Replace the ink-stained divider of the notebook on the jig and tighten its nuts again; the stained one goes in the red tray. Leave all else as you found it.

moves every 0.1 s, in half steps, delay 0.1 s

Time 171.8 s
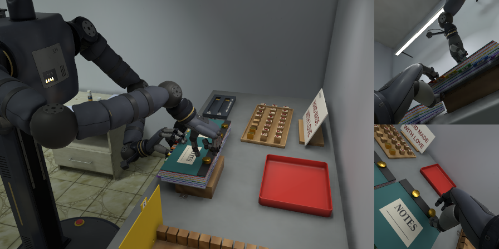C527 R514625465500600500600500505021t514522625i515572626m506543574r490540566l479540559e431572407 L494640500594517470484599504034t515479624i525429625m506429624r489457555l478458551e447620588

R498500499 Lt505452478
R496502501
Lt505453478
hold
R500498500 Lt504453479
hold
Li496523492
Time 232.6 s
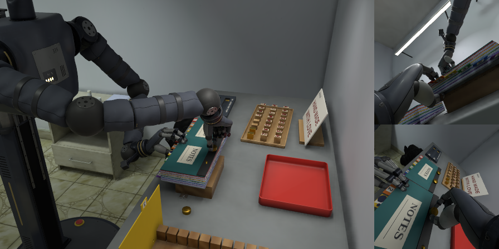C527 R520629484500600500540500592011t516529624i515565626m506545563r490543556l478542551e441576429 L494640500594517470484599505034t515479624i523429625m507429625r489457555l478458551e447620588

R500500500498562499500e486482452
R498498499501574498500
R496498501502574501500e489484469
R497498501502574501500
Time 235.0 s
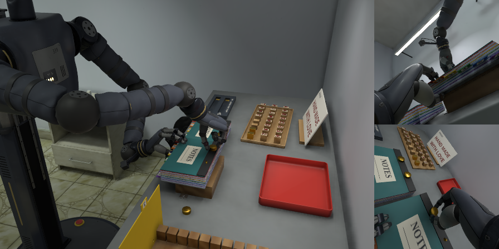C527 R520630484499600499592501539009t516529624i515564625m506544570r490540562l479539556e439570421 L494640500594517470484599505034t515479624i524429625m506430624r489457555l478458551e447620588

R500498500502428501500 Lt505453478i497523492
R500498500500430500500m500500497r500500497l500501498
R500498500500440500500 Lt505453479i497523493
R500498500500454500500t500512497i503486496m500500498l500500499 Lm500520492
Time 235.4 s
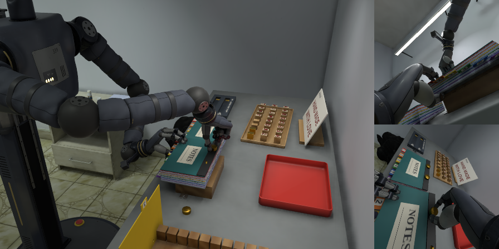C527 R520629484500600499560501580009t516530624i515564625m507544567r491540559l479540554e439574424 L494640500594517470484599504034t515479624i523429625m506429625r489457555l478458551e447620588

R498498499500472500500t500505499i501494499m500500501r500501500
R497498501500488500500t500499500i500501500r500500501l500499501
Rt500498500i499502500 Lt505454479
R498498499500504500500t500497500i500502500
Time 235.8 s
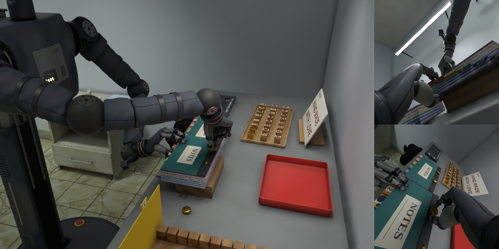C527 R520629484500600500540500592011t516528624i515566626m507544566r491540559l479539553e441575429 L494640500594517470484599504034t515479624i523429625m507429624r489457555l478458551e447620588

R498500499500530500500 Li498522493m499519493
R500500500500558500500e485484453
R498498499500572500500m500500501r500500501l500500501 Lt504454480
R497498501500574500500m500500502r500500502l501500502e491484470 Lt504455480
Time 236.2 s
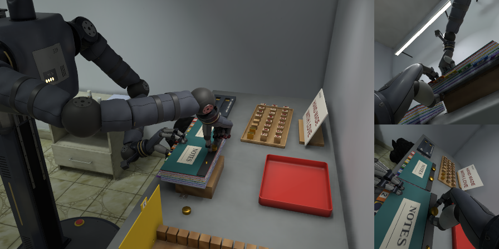C527 R520629483500600499564501577014t516526624i515567626m507544567r491540559l479539554e439572422 L494640500594517470484599504034t515479624i524429625m508429625r489457555l478458551e447620588

R497500501500574500500e490506484 Li497522493
R499498502500578500500m500500502r500500502 Lm498519493
R502498501501582498500m500500502r500500502l500500502
R499500502501588498500m500500502
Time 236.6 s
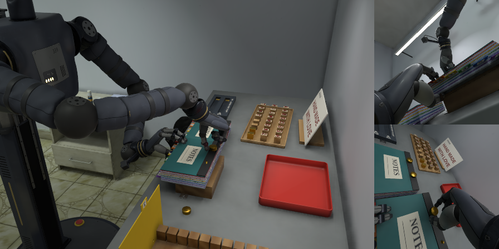C527 R520629483499600500592501538014t516526624i515568626m507544568r491540561l479539555e438573420 L494640500594517470484599504034t515479624i524429625m507429625r489457555l478458551e447620588

R499500502500598500500i500501500m500500502r499500502
R501498503500606500500m500500502r499500502l500500502 Lt505454480
R502498501500610500500t499499500m500500502e529502595 Lt505454479m499519492
R499500502498602499500t499504500i500494500m499500504r500500503l500500502 Lt505454480
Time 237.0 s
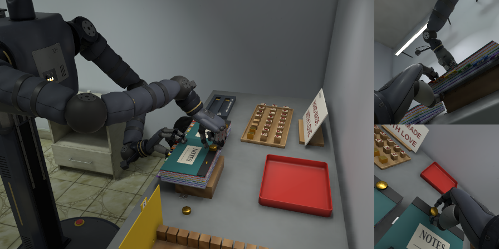C527 R520629484500600501591500460015t516526624i515569626m507543571r490540564l479539558e443574436 L494640500594517470484599504034t515479624i524429625m507429625r489457555l478458551e447620588

R497498501497562501500 Lt505455480
R497500501499524502500t500499500i500494500 Lt505454479
R499500497499504502500t501504499i501495498m500501500
R498500499500488500500t501512497i501489496m500500497r500500497l500501498
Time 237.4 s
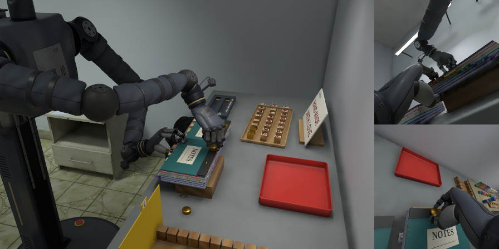C527 R520629484500600500569500428012t515526625i515564626m506543575r490540566l479539559e445575444 L494640500594517470484599504034t515479624i524429625m507429625r489457555l478458551e447620588

R498500499500456500500t502519494i502485494l501500497
R498500499500424500500t501518495m500500497r500500497l501501497e486490422
R498498499500402500500i503485495m500500497r500500497l501501498 Lm499520492
R498498499500392500500m500500497r500500497l501501498
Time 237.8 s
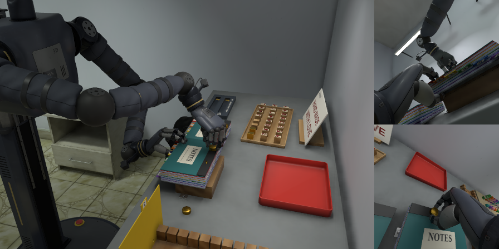C527 R520630484500600500588500452009t516529624i515563625m506544572r490540563l479539557e443574436 L494640500594517470484599504034t515479624i524429625m507429625r489457555l478458551e447620588

R498498499502398501500m500500497l500500498
R498498499502408501500i502484495m500500497r500500497l500500498e483486453
R500498500502416501500 Lm498519493
R500498500501422498500m500500497r500501497l500501498 Lt505454480
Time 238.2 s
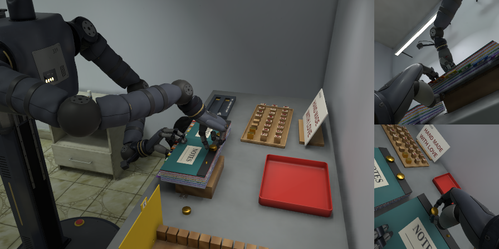C527 R520629484499600499595501531009t516530624i516564625m506544568r490540560l479540554e439572421 L494640500594517470484599504034t515479624i524429625m508429625r489457555l478458551e447620588

R500498500503424499500
R500498500502426501500t499515495m500500497l500501498
R500498500502430501500r500501498 Lt505455480
R500498500500440500500
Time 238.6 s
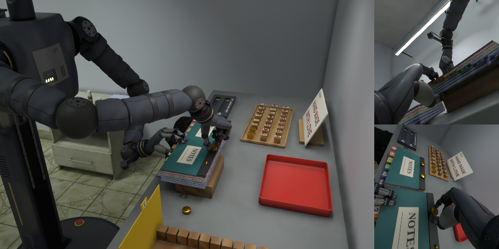C527 R520629484500600499569501572009t516530624i516564625m506544565r490541558l478541552e439574422 L494640500594517470484599505034t515479624i524429625m507429625r489457555l478458551e447620588

R498500499500454500500t499513496i502485495m500501498 Lt505454479
R498498499500472500500t498509498i501489497r499502499
Rt498505499i501492498m500501499
hold
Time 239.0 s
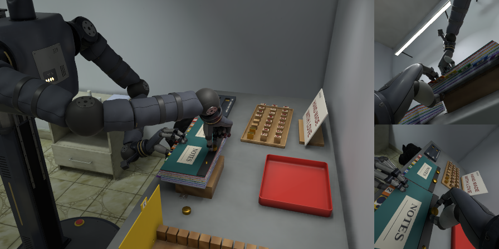C527 R520629484499600500540500592010t516529624i515564625m506545562r490542556l478542551e441576430 L494640500594517470484599505034t515479624i524429625m507429625r489457555l478458551e447620588

Rm500500501 Lm499520492
Rr500500501
Rt498508498
Rt499506498i501493498 Lt505454480
Rt499502499i500497499r500500499
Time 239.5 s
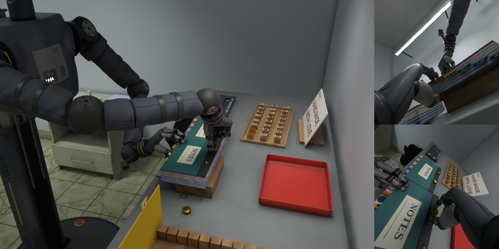C527 R520629484499600500540500592010t515529624i515564625m506545563r490543556l478542551e441576429 L494640500594517470484599505034t515479624i524429625m507429625r489457555l478458551e447620588

R500500500500498500500t500499500i500501500r500500499
R500500500500500500500t500498500i500502500 Lt504455480
R498500499500504500500t500497500i500502500
R498500499500528500500e491492470 Lm499519493
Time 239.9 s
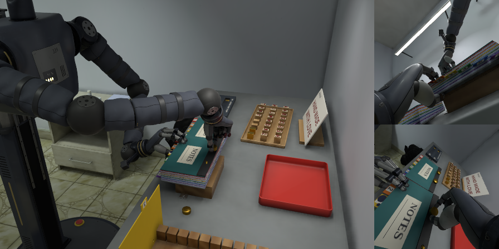C527 R520629484499600500540500592013t515528624i515567625m506545563r490543556l478542551e441576429 L494640500594517470484599505034t515479624i524429625m507429625r489457555l478458551e447620588

R499498502500558500500i500501500 Lt505454479
R497498501500574500500 Lm498519492
R497500501501574498500m500499501r500500501l500499501e489492469 Lt505454480
R497500501501574498500m500499505r500499502l500499504e490516486
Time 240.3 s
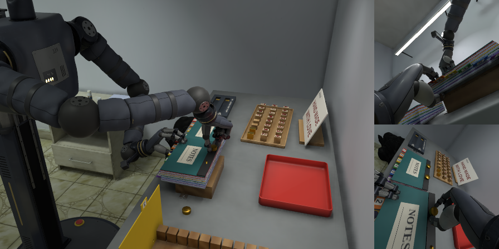C527 R520629483500600499574501567015t515526624i515568625m506545563r490543556l478541551e438573421 L494640500594517470484599505034t515479624i524429625m506429625r489457555l478458551e447620588

R499500504500580500500m500500506r500498506l500499503e494534506 Lt505453479m499520492
R500498500500588500500m500499504r500499504l501499506
R502498501500594500500m500500502l501499504 Lm500520492
R501498503500602500500m500500502r500500502l501499504 Lt505454479i498523493
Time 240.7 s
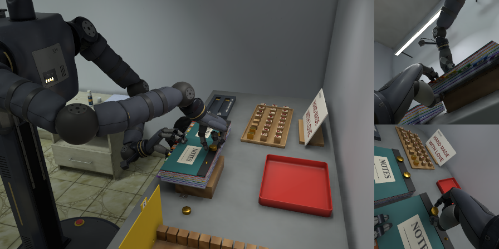C527 R520629483500600500599500513015t515526624i515568626m506544569r490541561l478540556e439578424 L494640500594517470484599505034t515479624i523429625m506429625r489457555l478458551e447620588

R499500502500610500500t500499501m500500502r500500502
R499500502498612499500m500500502e531482596
R498498499497594501500t500504501i500495500m500500504r500499504l500500501 Li497522493
R500496500497554501500t500506500m500500504r500499503 Lt504455480m498519493
